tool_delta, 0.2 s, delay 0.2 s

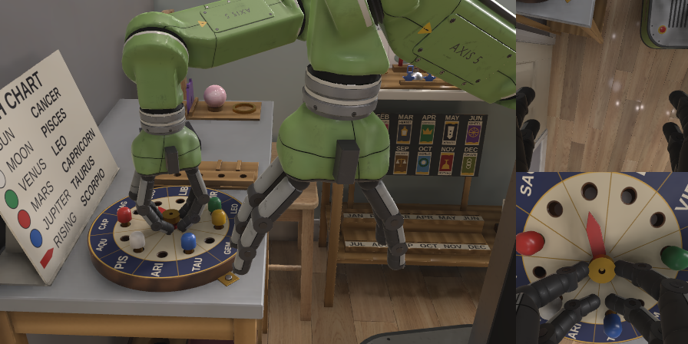R -127 429 648, 0 100 0, 94 0 33, 21, tips 18 -18 147, 18 19 147, -18 10 144, -18 -10 144. L 56 303 409, -6 100 5, 99 6 12, 126, tips 18 74 147, 18 -74 147, -18 -74 147, -18 74 147. Camera 474, 0 47 88, 100 0 0

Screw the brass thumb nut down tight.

R507485500500500609485t500506498i500489497m500500500r500500500 L500500500
